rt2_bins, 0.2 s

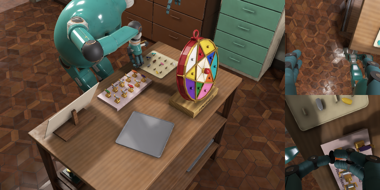R 384 -126 83, 1 1 -100, 90 -44 1, 6, tips 0 -13 129, 12 10 131, -12 10 131. L 362 379 210, 1 0 -100, 0 -100 0, 126, tips 0 75 145, 12 -74 147, -12 -74 147. Base. Camera 1063 -1255 1090, -35 64 -68, 87 50 2

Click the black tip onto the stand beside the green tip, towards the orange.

0 124 88 131 128 129 67 255 128 128 128 128 128 128 128 128 128 128 128 128 128 128 128 0 128 128 128 128 128 128 128 128 128 128 128 128
